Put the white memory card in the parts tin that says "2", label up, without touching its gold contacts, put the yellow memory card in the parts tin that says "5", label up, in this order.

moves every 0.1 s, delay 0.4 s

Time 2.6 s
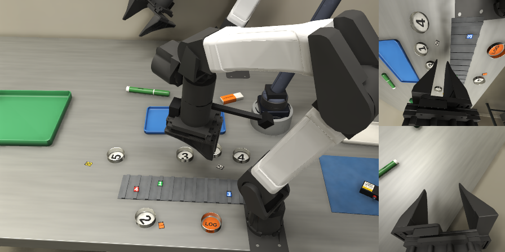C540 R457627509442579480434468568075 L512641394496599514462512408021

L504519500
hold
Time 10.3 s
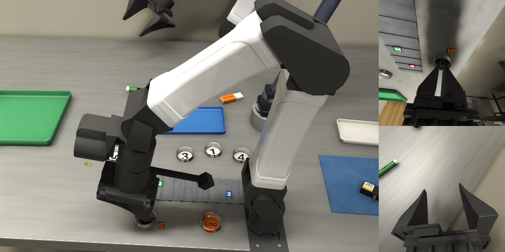C540 R457627509442579480434468568075 L478652362479597507493506400010

L499500500500500501500
L502499500
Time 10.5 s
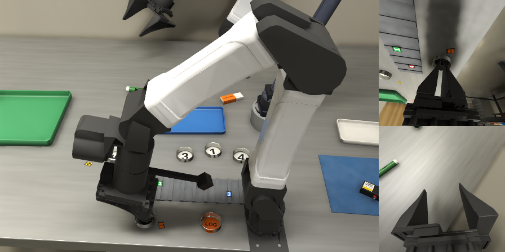C540 R457627509442579480434468568075 L478653362479598507493506400010

L504497500500500503500
L505493500500500505500
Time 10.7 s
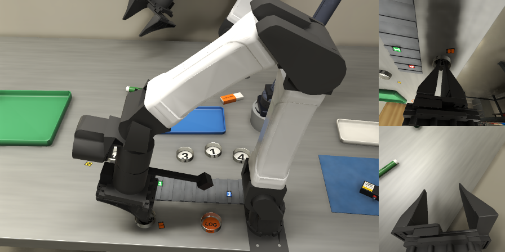C540 R457627509442579480434468568075 L478653362479598507493506400015

L505488500500500508500
L503482500500500512500
L501478502500500513500
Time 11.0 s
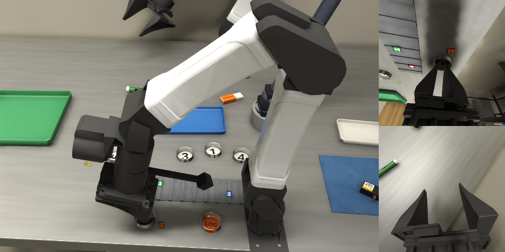C540 R457627509442579480434468568075 L478653362479597507493506400015

L496475510499502507500
L487474522499504499500
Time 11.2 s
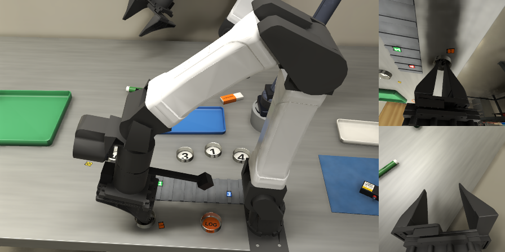C540 R457627509442579480434468568075 L478652362477597508493506400015

L471479537499507494500
L452483548499509494500
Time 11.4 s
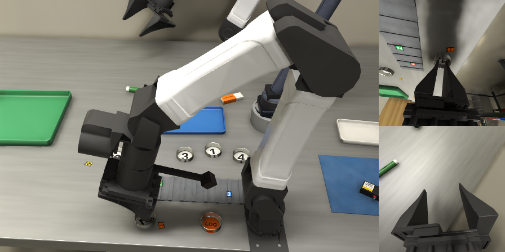C540 R457627509442579480434468568075 L478649362471595508492506400015

L451491551497509488500
L463499549494510479500
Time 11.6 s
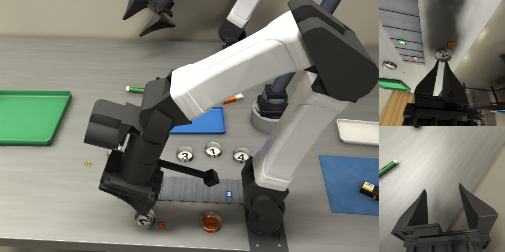C540 R457627510442579480434468568075 L477646363466594508491505401015

L474500546490511470500
L481501542488512466500
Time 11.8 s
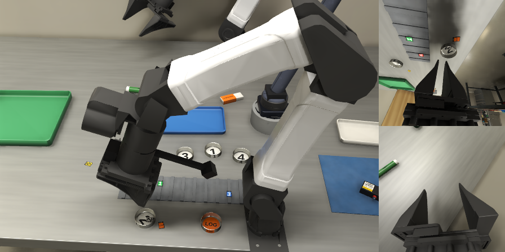C540 R457627509442579480434468567075 L473642369469594510485505401015

L479512539489511474500
L476526535492509484500
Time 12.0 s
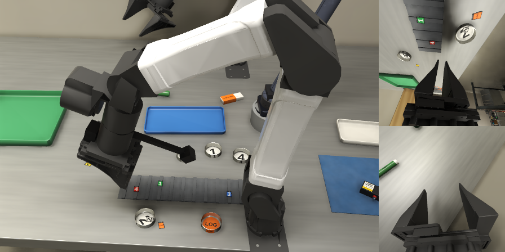C540 R457627509442579480434468568075 L463640378472595512479506402015

L481536525495504492500
L485539516497501497500
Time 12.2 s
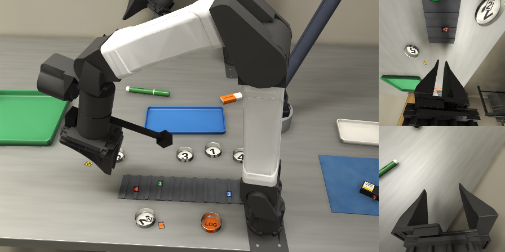C540 R457627509442579480434468568075 L456640386483598510473505404015

L489530509498499500500
L489518506499498503500
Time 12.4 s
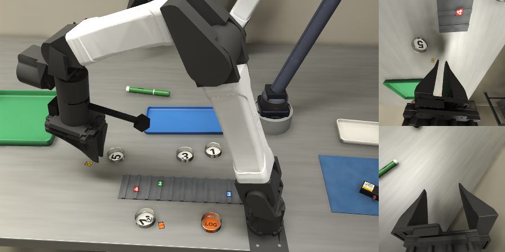C540 R457627509442579480434468568075 L449641394493599508468505405015

hold
L492508505
